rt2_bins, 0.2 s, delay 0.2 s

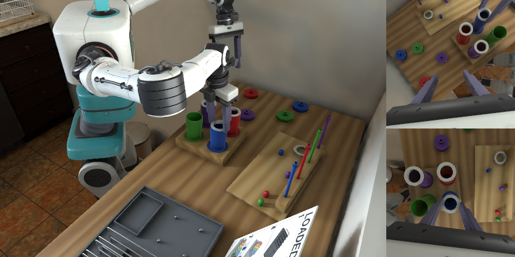R 409 -223 986, 12 8 -99, 53 -84 0, 57. L 508 54 1049, 8 -25 -97, -95 -31 0, 80. Base. Camera 194 -978 1578, 13 77 -62, 99 -16 1

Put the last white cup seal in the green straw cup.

0 128 128 128 128 128 128 104 128 128 128 128 128 128 96 128 128 128
